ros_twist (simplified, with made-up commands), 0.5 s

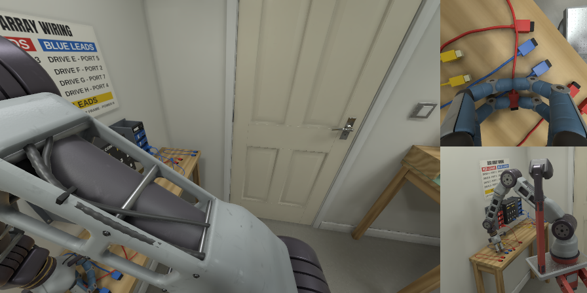R 667 306 827, -1 -24 -97, -100 3 0, 0, tips 18 -7 126, 18 5 125, -18 14 130, -18 -14 130. Base. Camera 277 132 1414, 65 -56 -51, -65 -76 0

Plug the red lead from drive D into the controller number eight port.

twist: {linear: {x: -0.045, y: 0.054, z: -0.006}, angular: {x: 0.22, y: -0.01, z: -0.01}}
gripper: {position: 0.010}
thumb: {thumb_x: -0.001, thumb_y: -0.023, thumb_z: 0.016}
index: {index_x: 0.000, index_y: 0.036, index_z: 0.024}
middle: {middle_x: 0.000, middle_y: 0.035, middle_z: 0.031}
ring: {ring_x: 0.000, ring_y: -0.038, ring_z: 0.030}
cmd_vel: {linear: {x: 0.000, y: 0.000}, angular: {z: 0.000}}
